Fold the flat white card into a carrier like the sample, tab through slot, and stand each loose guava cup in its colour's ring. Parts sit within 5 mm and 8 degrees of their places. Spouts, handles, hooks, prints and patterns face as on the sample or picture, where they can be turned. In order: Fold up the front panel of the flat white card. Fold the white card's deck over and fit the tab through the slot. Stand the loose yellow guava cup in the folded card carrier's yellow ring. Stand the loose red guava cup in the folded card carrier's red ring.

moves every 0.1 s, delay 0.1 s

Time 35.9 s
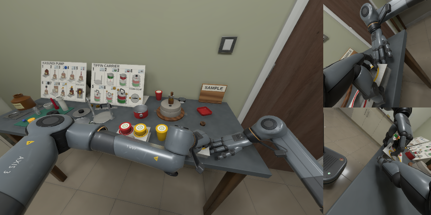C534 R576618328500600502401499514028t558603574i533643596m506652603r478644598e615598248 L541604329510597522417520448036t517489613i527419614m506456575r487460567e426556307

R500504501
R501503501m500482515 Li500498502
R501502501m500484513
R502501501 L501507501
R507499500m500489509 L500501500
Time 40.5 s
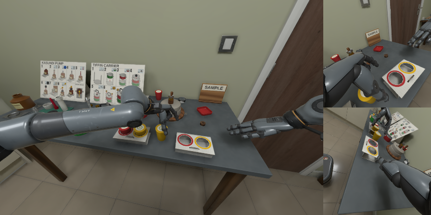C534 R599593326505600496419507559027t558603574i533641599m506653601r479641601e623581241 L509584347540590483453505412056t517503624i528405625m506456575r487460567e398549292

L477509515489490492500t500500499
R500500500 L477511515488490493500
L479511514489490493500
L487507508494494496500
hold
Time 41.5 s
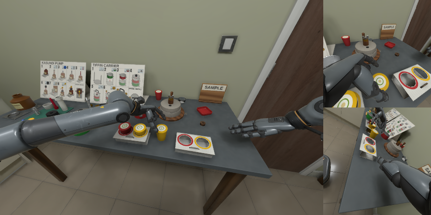C534 R600593327505600495422507562027t558603574i533641599m506653601r479641601e623582240 L497591354556578474470491405050t517499623i528408625m506456575r487460567e392554286

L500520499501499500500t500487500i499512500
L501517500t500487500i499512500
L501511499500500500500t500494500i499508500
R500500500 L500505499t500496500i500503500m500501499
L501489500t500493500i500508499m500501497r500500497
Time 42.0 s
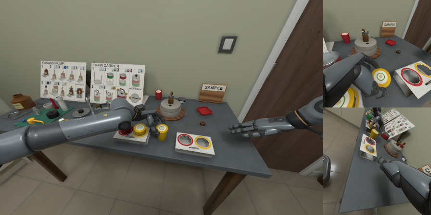C534 R600593327505600496422507562027t558603574i533641599m506653601r479641601e623582240 L497597355557578476470492405038t517491623i527417625m506456575r487460567e392556286

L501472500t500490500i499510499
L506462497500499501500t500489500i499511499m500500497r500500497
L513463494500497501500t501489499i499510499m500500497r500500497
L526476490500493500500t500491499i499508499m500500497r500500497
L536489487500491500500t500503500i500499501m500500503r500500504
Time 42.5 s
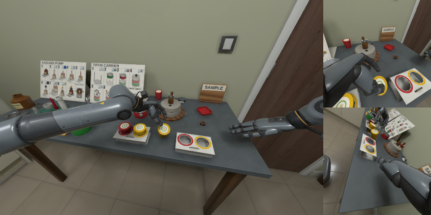C534 R600593327505600495422507562027t558603574i533641599m506653601r479641601e623582240 L504581352558579478476491403019t517478623i526429624m506456570r487459562e394550288

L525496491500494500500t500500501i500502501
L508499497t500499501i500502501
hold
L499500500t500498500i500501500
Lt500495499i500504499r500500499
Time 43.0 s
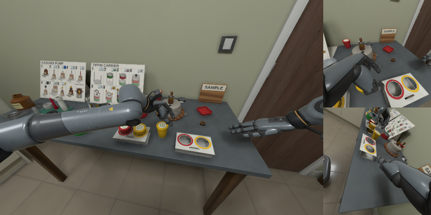C534 R600593327505600495422507562027t558603574i533641599m506653601r479641601e623581240 L510580350559579481481491402016t517477624i525432625m506456574r487459567e397550291

Lt500491498i499508498m500500497r500500497
L498500501t500494499i499506499
L492501505500501500500t500508502i501491502m500500499r500500499
L489503508500503500500t500526502i503473503m500500502r500500502
L489504509500503500500t500531501i503469501m500500503
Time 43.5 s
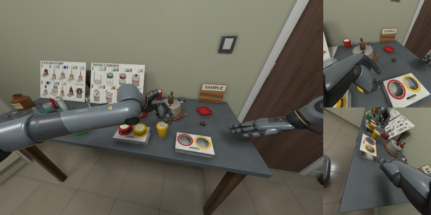C534 R600593327505600495422507562027t558603574i533641599m506653601r479641601e623582240 L507580352558579480479491403022t517480625i526427626m506456573r487459565e396550290

L489504509500503500500i502478499
L489505508
L490507507500502500500
L490508508500502500500
L490508508500502500500
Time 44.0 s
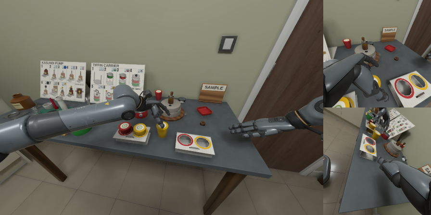C534 R600593327505600495422507562027t558603574i533641599m506653601r478641601e623582240 L502583356557579478475491404056t517503624i528405625m506456575r487459567e395551289

L491509507500502500500
L492509506500502500500
L492509506500502500500
L493507506500502500500
L497504503
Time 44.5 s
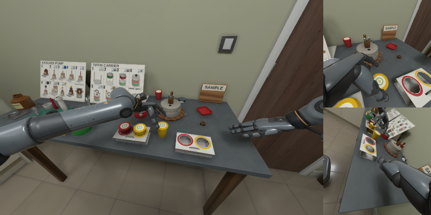C534 R600593327505600495422507562027t558603574i533641599m506653601r478641601e623582240 L497588359556579475471491405056t517503624i528405625m506456575r487459567e394554288

hold
L500500499
hold
hold
L501510500t500499500i500502500
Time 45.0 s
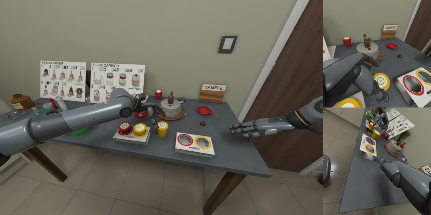C534 R600593327505600495422507562027t558603574i533641599m506653601r478641601e623582240 L497589360556579475471491405056t517503624i528405625m506456575r487459567e394554288

L503520499t500494500i499508500
L503522499t500490500i499512500
Ri500502497 L502517499t500490500i499511500
L501510499t500491500i499511500e500501500
Lt500491500i499512500
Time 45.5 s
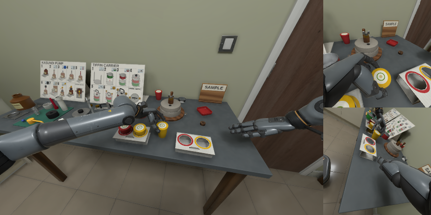C534 R600593327505600495422507562027t558603574i533641599m506653601r478641601e623581240 L498598359556579475471491405039t517493624i527418625m506456575r487459567e395558289

Lt500500499i500501500
Rr500503496 L500500500t501498500i500503500m500500499r500500499
Lt501493500i500507499m500500497r500500497
Lt501489500i499511498
Lm500500497r500500497
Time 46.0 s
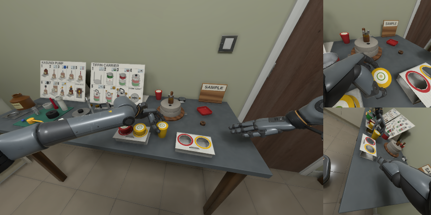C534 R600592327505600495422507562027t558603574i533641599m506653601r478641601e623581240 L498598359556579475471491405037t517492624i527421625m506456573r487459565e395557289

Lt501487499i499512498m500500497r500500497
Lm500500497
Lm500500497r500500497
Lm500500497r500500497
L500497500
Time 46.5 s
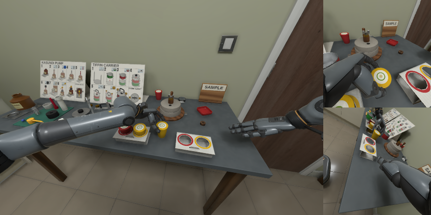C534 R600592327505600495422507562027t558603574i533641599m506653601r478641601e623581240 L498598359556579475471491405036t516491623i526421625m506456569r487459561e395557289

L500492500m500500497r500499497
L500479500
L501467499
L507462496500498500500t503488500m500499498r500499499
L515466492500496500500
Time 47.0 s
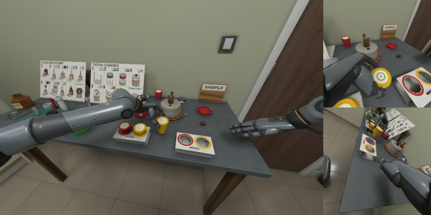C534 R600592327505600495422507562027t558603574i533641599m506653601r478641601e623581240 L500585359557579476472491404036t516491623i526421625m506456565r487458557e395552289

L527479486500493500500
L537491481500491500500
L541498479500490500500
L542499479500489500500e522500517
L542500479500489500500
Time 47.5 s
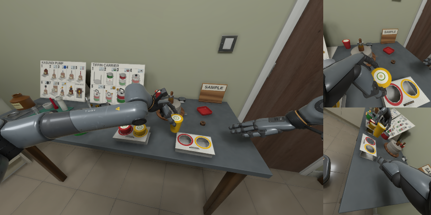C534 R600592327505600495422507562027t558603574i533641599m506653601r478641601e623581240 L519579349560579486489491401037t517491624i526421625m506455564r486458557e403550296

L541500479500489499500
L541500479500489499500
L540501480500489500500
L534505483500491500500
L527510487500493500500
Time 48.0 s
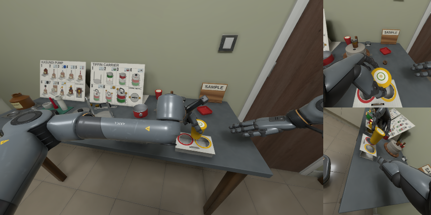C534 R599592327505600495422507562027t558603574i533641599m506653601r478641601e623581240 L541579339562579498508491401037t517491624i526421625m506455564r486458557e423552306

L514508493
hold
L499500499
hold
hold
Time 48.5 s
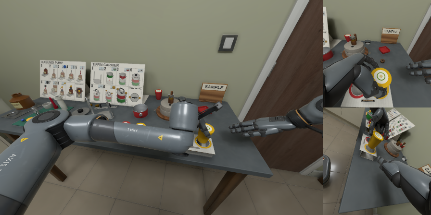C534 R600592327505600495422507562027t558603574i533641599m506653601r478641601e623581240 L545582337562579500512491401037t517491624i526421625m506455564r486458557e428553307

hold
L501508500500500497500
L502516501500500495500
L502521501
L501521500
